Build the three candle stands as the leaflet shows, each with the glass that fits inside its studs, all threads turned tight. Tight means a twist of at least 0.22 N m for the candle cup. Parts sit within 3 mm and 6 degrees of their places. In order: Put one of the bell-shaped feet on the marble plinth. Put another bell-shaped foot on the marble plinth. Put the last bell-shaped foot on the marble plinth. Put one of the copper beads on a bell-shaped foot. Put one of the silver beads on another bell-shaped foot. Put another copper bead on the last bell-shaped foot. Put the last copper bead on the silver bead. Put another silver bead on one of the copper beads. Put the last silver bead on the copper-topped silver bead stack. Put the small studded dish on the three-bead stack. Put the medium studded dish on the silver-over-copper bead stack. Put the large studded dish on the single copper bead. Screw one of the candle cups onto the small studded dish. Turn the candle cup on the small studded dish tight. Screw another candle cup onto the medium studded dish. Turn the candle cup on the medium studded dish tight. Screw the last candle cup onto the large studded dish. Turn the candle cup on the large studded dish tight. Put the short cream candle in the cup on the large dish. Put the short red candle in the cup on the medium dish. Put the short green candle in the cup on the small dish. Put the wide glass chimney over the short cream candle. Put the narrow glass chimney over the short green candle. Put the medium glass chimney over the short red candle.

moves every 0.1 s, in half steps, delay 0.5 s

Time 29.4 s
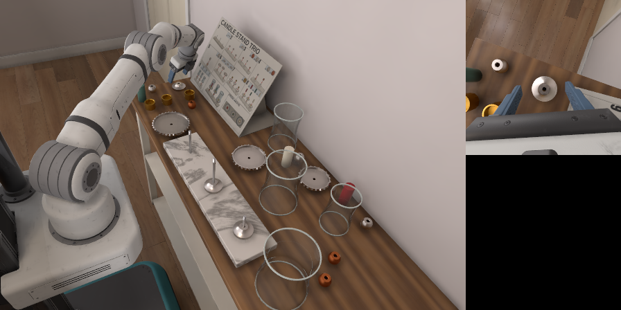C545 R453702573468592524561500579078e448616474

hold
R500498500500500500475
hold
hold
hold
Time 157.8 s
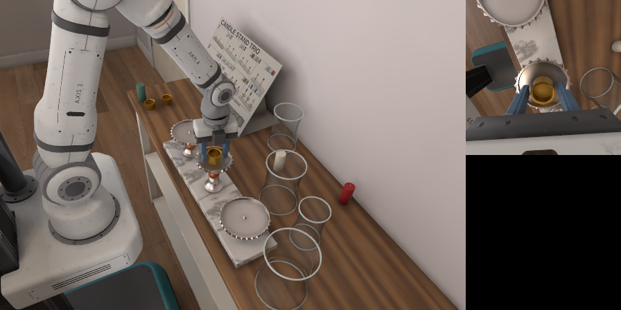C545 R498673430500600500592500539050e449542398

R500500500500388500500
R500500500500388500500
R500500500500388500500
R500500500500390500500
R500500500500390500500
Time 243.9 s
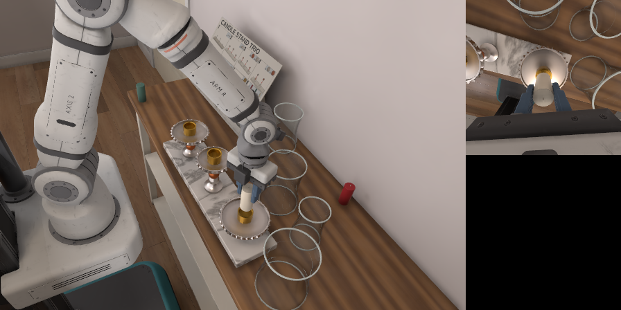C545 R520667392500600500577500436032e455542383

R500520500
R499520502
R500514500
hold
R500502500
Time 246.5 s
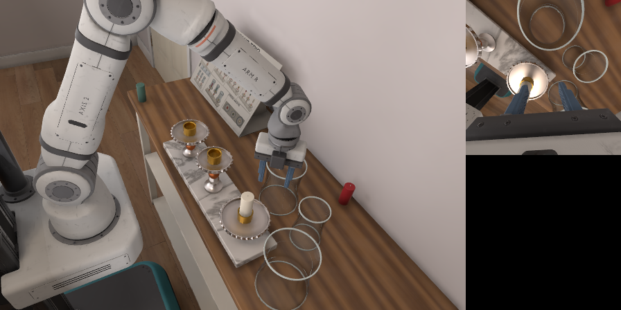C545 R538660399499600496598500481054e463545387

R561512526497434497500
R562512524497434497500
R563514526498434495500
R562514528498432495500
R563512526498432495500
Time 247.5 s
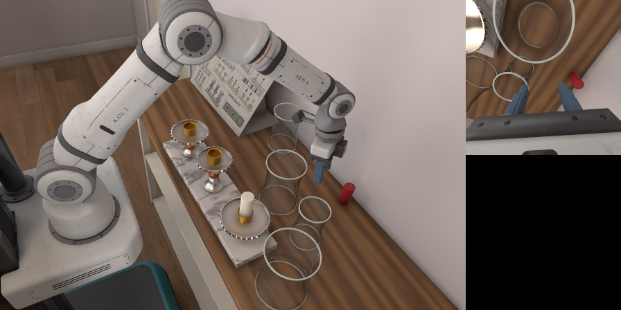C545 R572667413511599494547500588054e487562396

R574546532502438494500
R555550525501450496500
R531548515501466496500
R513528506501482496500
hold
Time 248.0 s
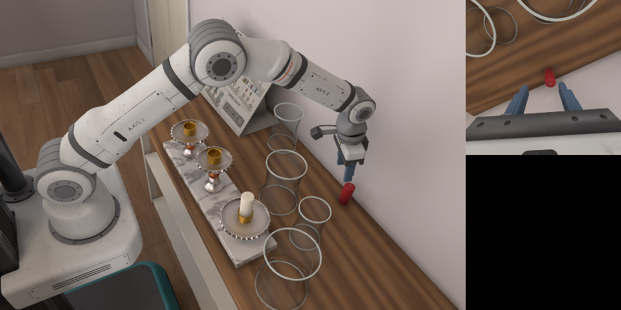C545 R591673422517599502487500599054e498574399

hold
hold
R498524499
R498548499
R498560499
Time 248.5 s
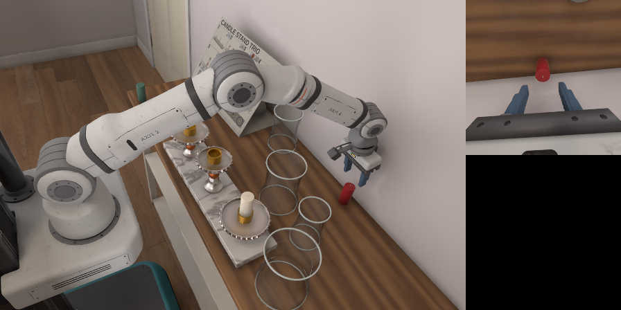C545 R601684427518598509454500589054e508589400

R500556500
R500552500
R500544500
R500526500
hold
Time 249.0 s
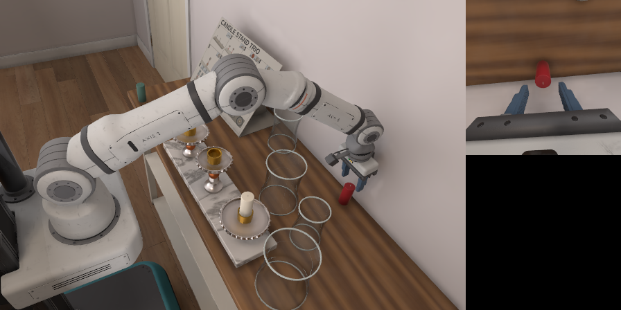C545 R601690427518598509455500589054e509592400

hold
hold
R500498500500500500474
hold
hold
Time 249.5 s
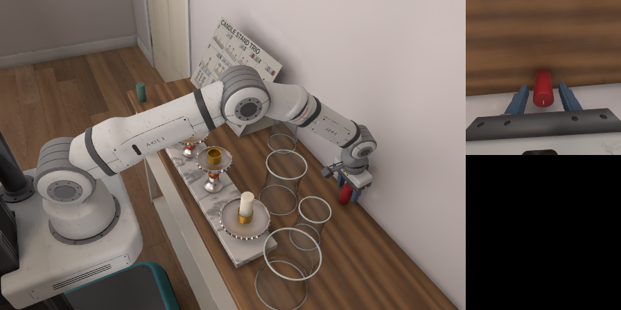C545 R601701427518598509455500589054e512598401

hold
hold
hold
R498496499
R497474503500500500495
R491446507
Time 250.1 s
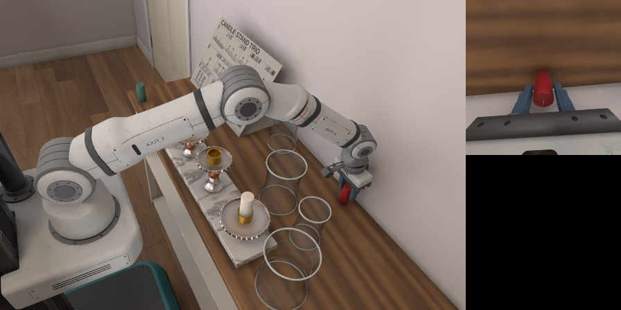C545 R601701427518598509455500589034e512598401

R473426522
R455424539
R439434555
R430448562
R424460565
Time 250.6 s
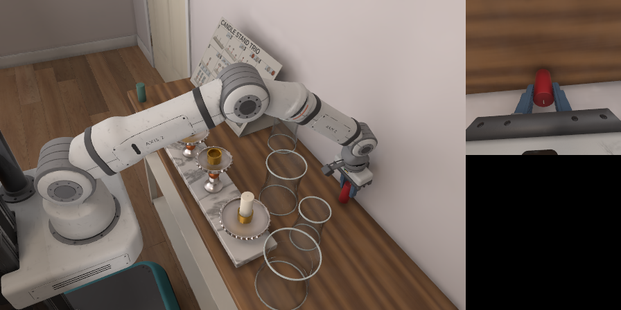C545 R601698427518598509455500589032e511597401

R421468568
R421474570
R421476570
R419478567
R414478563
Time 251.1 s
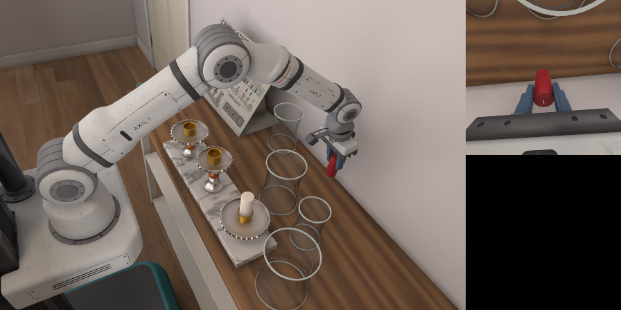C545 R586681440518598509455500589032e500580406

R410476558
R408474551
R405474543
R402476533
R398476524
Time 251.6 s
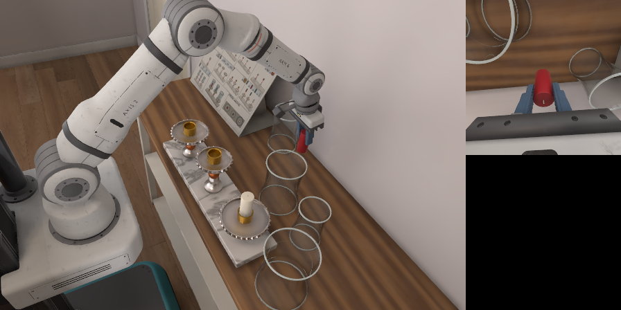C545 R564674458518598509455500589032e486568413

R395476516
R394476507
R394476501
R394478495
R394478493
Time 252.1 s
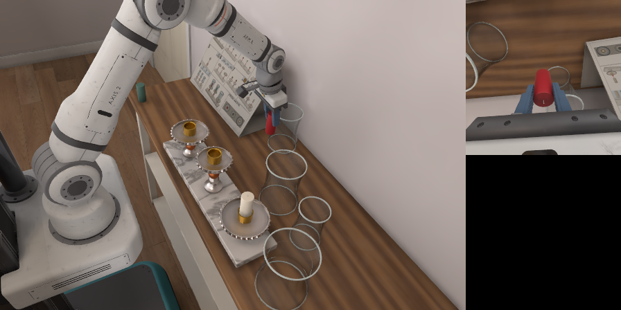C545 R539667470518598509455500589032e470557417

R394478493
R394480493
R394484493
R399490492
R418504493
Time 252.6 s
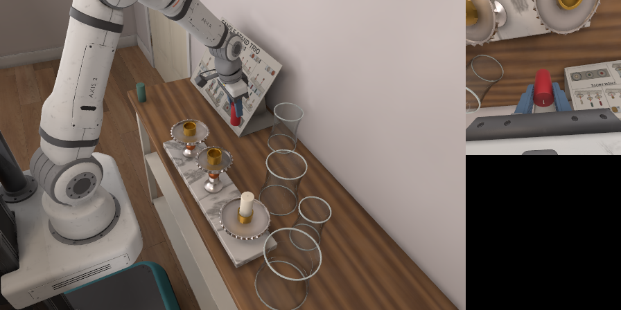C545 R510661470518598509455500589032e452546412

R443514495
R473512499
hold
hold
hold
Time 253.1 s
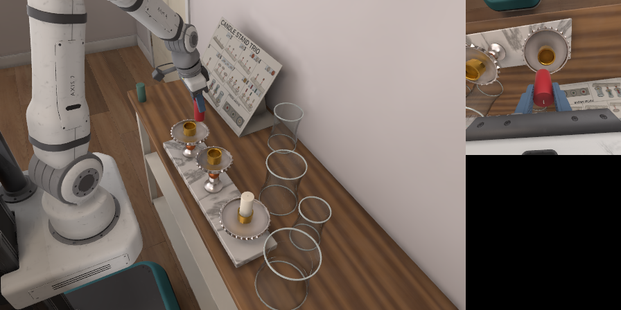C545 R482657468519598509455500589032e436540402

R498514499
R498526499
R500528500
R500522500
R499520497
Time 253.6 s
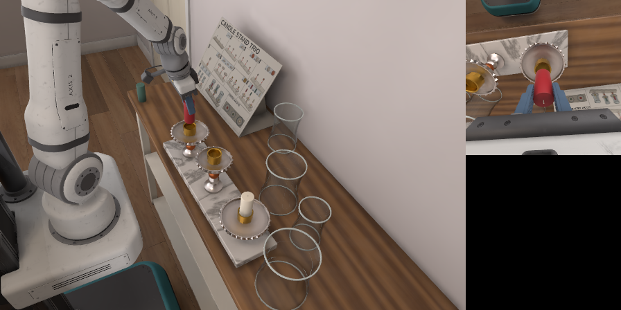C545 R477659467518598509455500589032e434539401

R498522499
R500514500
R500504500
hold
hold
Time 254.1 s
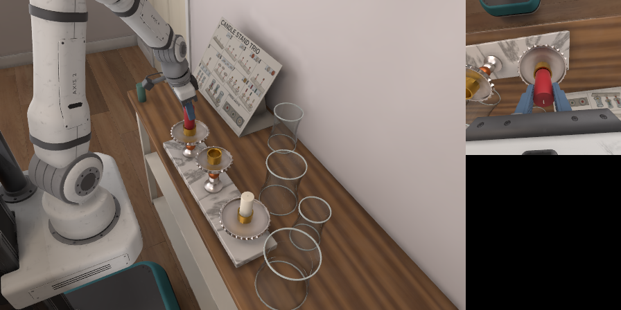C545 R477665467518598509455500589032e435540405

R500502500499500502522
hold
hold
hold
hold
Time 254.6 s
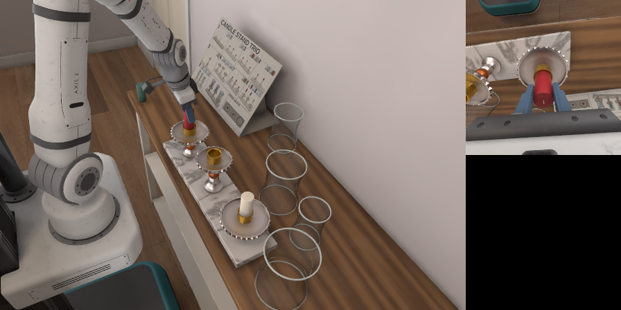C545 R477668467518598509455500589032e436541407

hold
R502484501
R502456501
R496436505
R486432516
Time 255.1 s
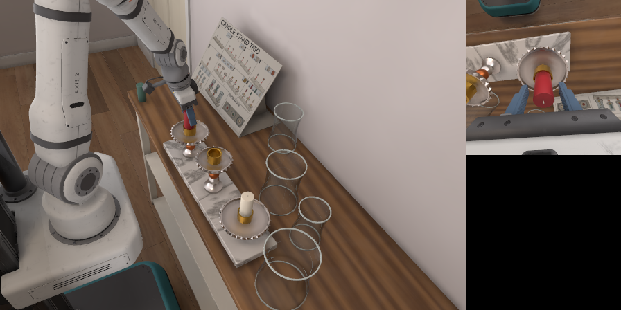C545 R477668467517598509455500589054e437541407

R471448541499498502500
R454474566497498503500
R443500586496498505500
R439516591498496506500
R437522590498496506500
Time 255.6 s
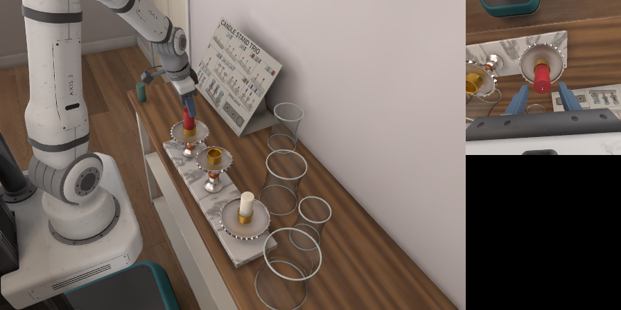C545 R476658468517598509455500589054e434539402

R437526588498496506500
R437530590497496508500
R437530588497496508500
R439528589497494508500
R439528589497494508500
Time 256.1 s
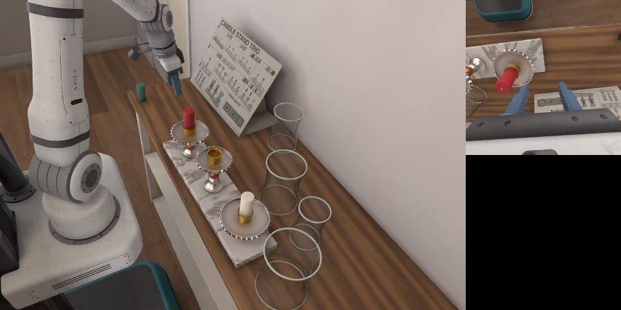C545 R463655488514599507452500588054e432541410

R439530589498496506500
R437530588498496506500
R438532586498496506500
R440534587497496508500
R443542584498496506500
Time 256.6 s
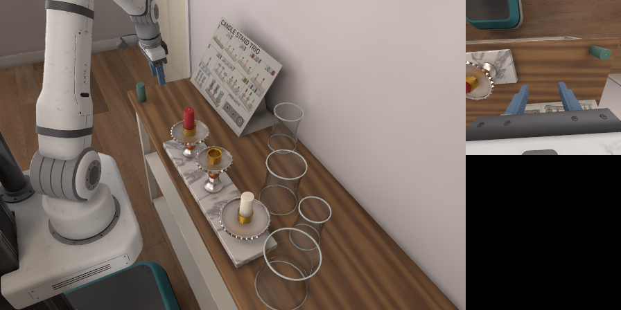C545 R445662512508600504449501586054e430550431

R445552578499496504500
R455556563501496504500
R473556541501498504500
R489542519
hold
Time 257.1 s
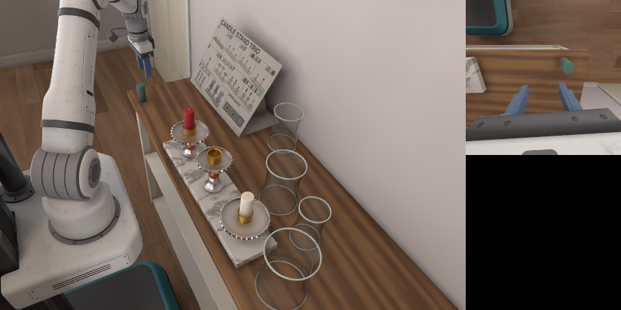C545 R429671535503600501446501584054e425566451

R500502500
hold
R500500500
R500512500
R498532499
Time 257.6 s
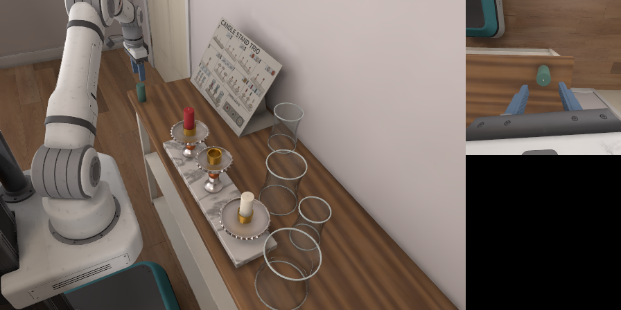C545 R420684547500600500444500583054e421582464

R498550499
R500558500
R500554500
R501548498
R500534500
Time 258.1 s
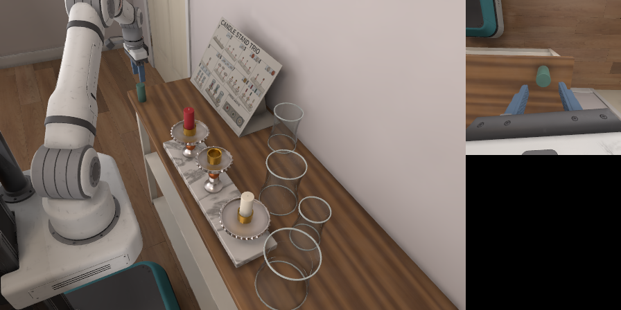C545 R420686547500600500444500583054e421583464

R500516500
hold
hold
hold
R500500500500500500474
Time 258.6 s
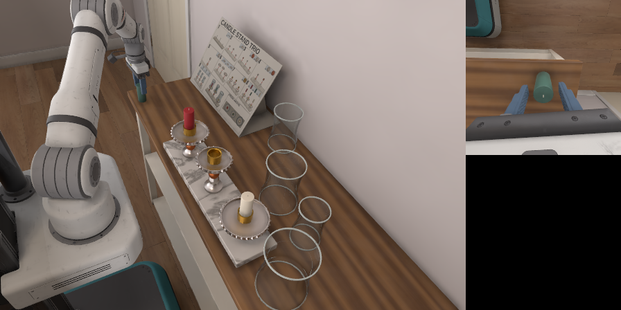C545 R420700547500600500444500583054e421590468

hold
hold
hold
hold
hold
hold
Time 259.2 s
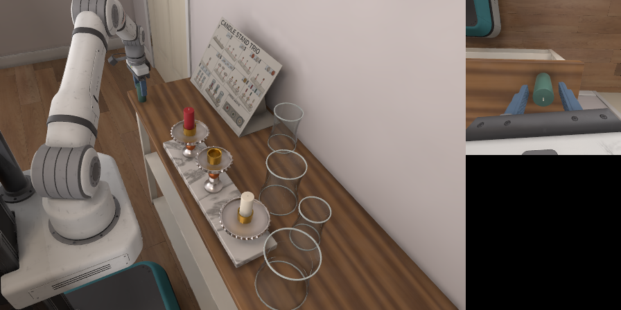C545 R420701547500600500444500583054e421591469

R500498500500500500495
R501486496
R501462490
R506442470
R512436443
R517440421
R520450407
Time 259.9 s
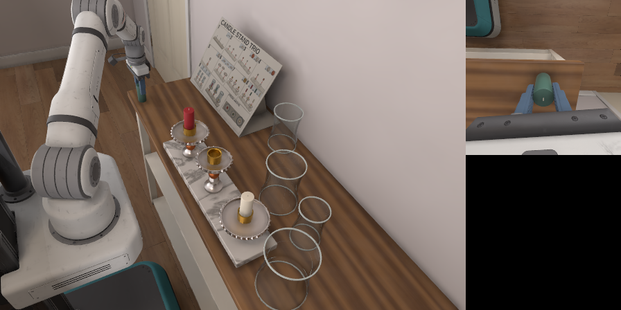C545 R420701547500600500444500583032e421591469

R519460403
R520466401
R520470399
R521470397
R521470397
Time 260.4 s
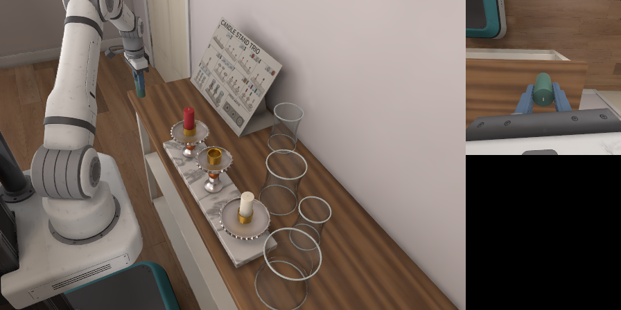C545 R423688536500600501444499583032e422575459

R522470400
R528472402
R534472404
R541470406
R546468410
